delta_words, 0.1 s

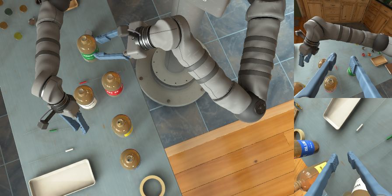R -258 1128 164, 24 89 -39, -88 37 29, 26. L -149 872 375, -84 54 7, 7 -1 100, 36. Camera 1238, -1 97 24, 100 1 0

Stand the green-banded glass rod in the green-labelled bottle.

R left 15 down 12 near 2 tipaway 5 cw 10 tipleft 1 L left 7 up 14 away 24 cw 3 tipleft 1
